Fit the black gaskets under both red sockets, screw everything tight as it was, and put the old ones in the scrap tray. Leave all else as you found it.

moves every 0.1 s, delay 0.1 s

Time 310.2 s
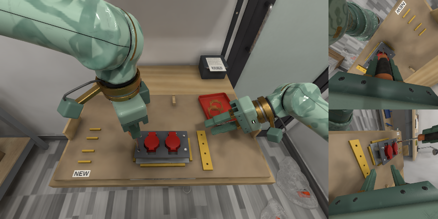C549 R531595315418557499443418499042e620576259 L479576300500600500464500593030e408504295 E500550

L500503500499562500500
L500503499500562500500
L499503499500563500500
L499503500499562500500
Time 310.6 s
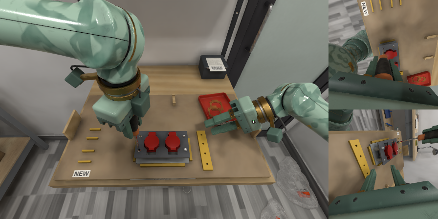C549 R531595315418557499443418499042e620576259 L479576300499600500550501587030e407514299 E500550

L499503500499562500500
L499503500499562500500
L500503500500563500500
L500503500500563500500
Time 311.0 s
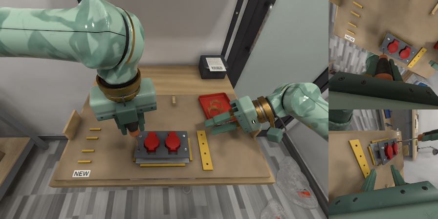C549 R531595315418557499443418499042e620576259 L479576300499600500599501516030e407524301 E500550

L500503500499563500500
L499503500499562499500
L499503500499562499500
L500503499500558499500e504531501
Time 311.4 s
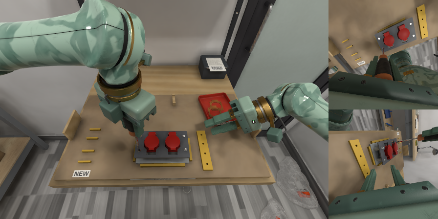C549 R531595315418557499443418499042e620576259 L479576300499600500566501425030e408536303 E500550

L500503499500538500500
L500503500
L500503500499504499500
hold
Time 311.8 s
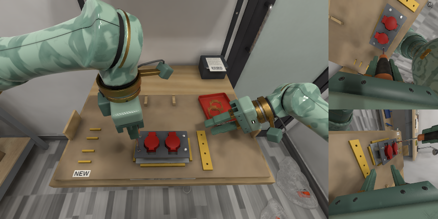C549 R531596315418557499443418499042e620577259 L479576300499600501528501404030e409540304 E500550

hold
L500498500500497499500
L500494500500490499500
L500494500500475500500
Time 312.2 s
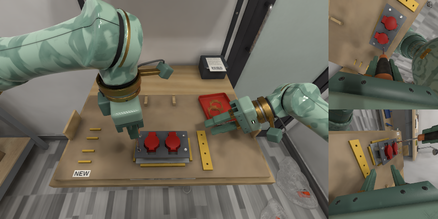C549 R531596315418557499443418499042e620577259 L479576300499600501529501404030e409540303 E500550

L500497499500461500500
L500498499500449500500
L499499500500442499500e495477496
L499499500501439499500
